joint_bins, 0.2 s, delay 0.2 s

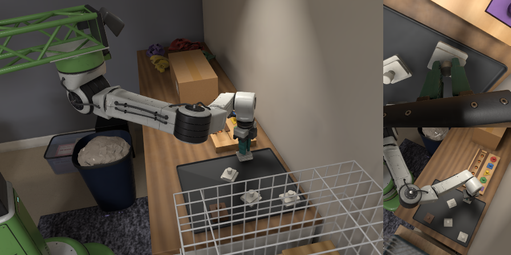R joints 63 87 -108 103 82 -73 114, 833 -177 60, 0 0 -100, 95 31 0, 18. Torso joints 412. Base. Camera 213 -928 852, 38 73 -57, 86 -50 -7

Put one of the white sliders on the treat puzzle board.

127 131 132 133 131 125 105 0 128 128 128 128
